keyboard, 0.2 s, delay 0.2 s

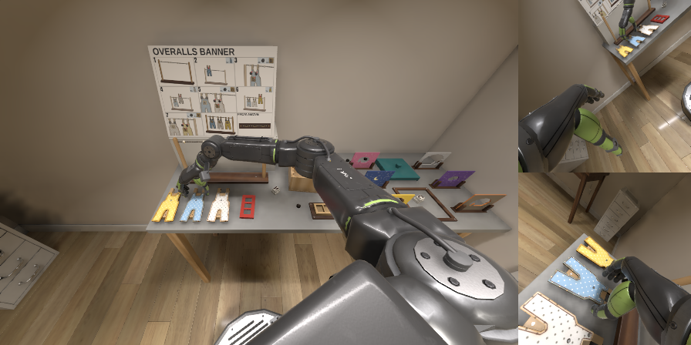R -237 512 416, 1 100 -1, -100 1 -4, 63, tips 15 8 125, 21 86 126, 4 86 125, -12 87 122, -28 89 109. L -569 326 -54, 1 100 1, -11 1 -99, 96, tips 15 12 123, 21 -106 124, 4 -106 125, -13 -107 122, -28 -104 102. Base. Head -30 44. Camera 564, 0 69 72, 100 0 0

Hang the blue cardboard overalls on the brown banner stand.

-
